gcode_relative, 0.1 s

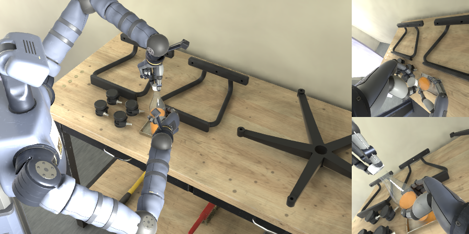R 486 195 992, -32 87 -37, 94 35 0, 52, tips 15 10 125, 21 77 125, 4 76 125, -13 75 121, -27 73 110. L 483 206 1123, 3 -21 -98, 17 -96 21, 21, tips 15 -27 124, 24 -62 126, 7 -63 125, -10 -43 56, -22 -42 51. Camera 247 -1135 2211, 16 72 -67, 97 -23 0

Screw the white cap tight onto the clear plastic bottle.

T1 G91 G1 X0.0 Y0.0 Z0.0 A0.0 B0.0 C0.0 S37.4
T2 G91 G1 X0.0 Y0.3 Z-0.5 A0.0 B0.0 C0.0 S5.7
